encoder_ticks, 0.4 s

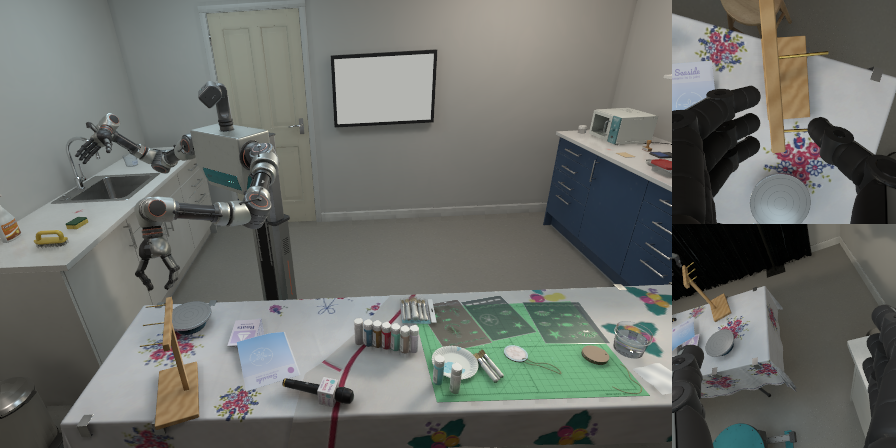R joints -1 63 47 102 -71 86 -110, 453 -491 614, 68 59 -44, 55 -80 -21, 126, tips 0 -75 145, 23 74 147, 0 74 147, -23 74 147. L joints 70 43 -47 71 -137 100 -29, 706 442 394, 26 30 -92, 76 -65 1, 37, tips 0 28 144, 23 -27 146, 0 -27 146, -23 -27 146. Torso joints 826. Base. Camera 1142 1556 1081, -68 -59 -44, -63 77 -5
2032,2768,2584,3210,1241,3023,801,126,0,-75,145,23,74,147,0,74,147,-23,74,147,2839,2538,1519,2853,494,3191,1717,37,0,28,144,23,-27,146,0,-27,146,-23,-27,146,826,0,0,2048

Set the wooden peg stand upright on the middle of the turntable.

2033,2770,2585,3209,1243,3024,802,126,0,-75,145,23,74,147,0,74,147,-23,74,147,2844,2517,1459,2761,454,3122,1788,37,0,28,144,23,-27,146,0,-27,146,-23,-27,146,824,0,0,2048
